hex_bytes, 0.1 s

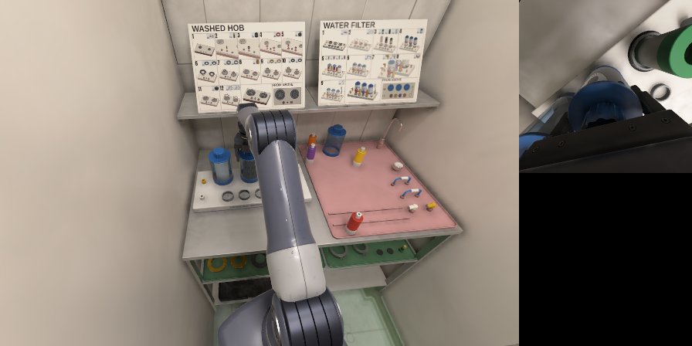R -42 598 687, 0 100 0, 97 0 -24, 92. Base. Camera 738, 0 70 71, 100 0 0

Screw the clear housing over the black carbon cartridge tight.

7FD7FD802800800A7D3CE800800800
